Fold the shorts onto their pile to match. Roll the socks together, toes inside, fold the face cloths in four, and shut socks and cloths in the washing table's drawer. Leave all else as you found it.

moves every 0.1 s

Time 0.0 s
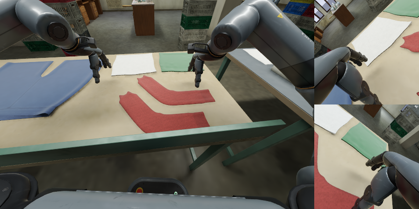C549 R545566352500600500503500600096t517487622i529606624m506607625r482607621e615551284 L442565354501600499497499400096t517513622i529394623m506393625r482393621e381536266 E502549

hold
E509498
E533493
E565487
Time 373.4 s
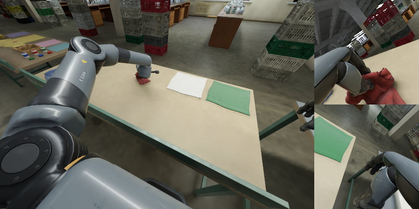C548 R635578303500600500569500573070t517504623i527590625m506590624r484590621e622525196 L473614439482584550528554420006t516470624i524448625m506447627r487451622e447537333 E524548

L506503487507498503500
L506503488507497502500
L506503489506498502500
L506504489504499502500
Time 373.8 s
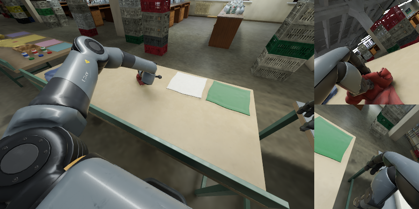C548 R635578303500600500569500573070t517504623i527590625m506590624r484590621e622525196 L476615434478578558528562427006t516470624i524448625m506447627r487451622e449537333 E524548

L505504490
L504504490
L503504491501500500500
L503504493
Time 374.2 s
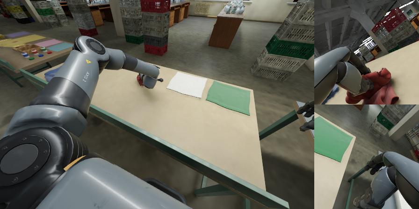C548 R635578303500600500569500573070t517504623i527590625m506590624r484590621e622525196 L477616430477577560528564429006t516470624i524448625m506447627r487451622e450537333 E524548

L502503496501500501500
hold
hold
hold
hold
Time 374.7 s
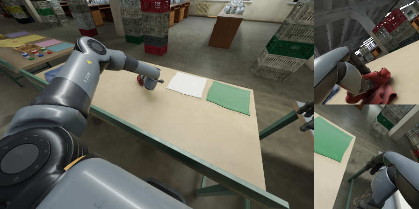C548 R635578303500600500569500573070t517504623i527590625m506590624r484590621e622525196 L478617429476576560528565429006t516470624i524448625m506447627r487451622e450537333 E524548

L501500498497500499500t505464484i498521490m500513492r500499500
L502500496495500498500t502482494i500503498m500498497r499492500
L502499495494500497500t501506499i502481501m500482498r498476500
L502500495494500497500t500516500i502476499m500478498r498474499
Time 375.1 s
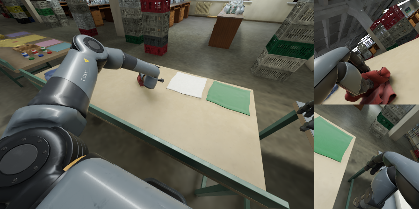C548 R635578303500600500569500573070t517504623i527590625m506590624r484590621e622525196 L479617427479580555530559425011t516468623i524442626m506439626r486442622e449536333 E524548

L503500494494500498500t500520500i502477497m500481498
L503499494493500498500t500514500i501487498r499491499
L503498494493500497500t500504500i500496500m500496500
L503498493494500497500i500501501
